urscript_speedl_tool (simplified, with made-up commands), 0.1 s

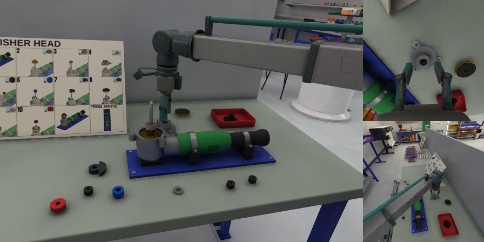R -30 344 757, 0 100 0, 13 0 99, 53. Base. Camera 403, 3 44 90, 100 -7 0

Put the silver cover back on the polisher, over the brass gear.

speedl(in_tool([-0.001, 0.000, 0.058, 0.00, 0.00, 0.00]), a=5)
rq_move(115)
set_base([0.000, 0.000, 0.00])
